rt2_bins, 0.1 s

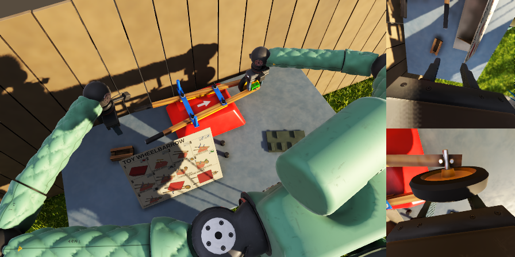R 762 -258 160, 0 0 -100, 14 -99 0, 66. L 630 441 402, 0 0 -100, -100 -2 0, 50. Base. Camera -5 283 1303, 49 -11 -87, -35 -93 -8

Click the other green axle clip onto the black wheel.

0 127 128 134 128 128 126 102 128 128 128 128 128 128 140 128 128 128
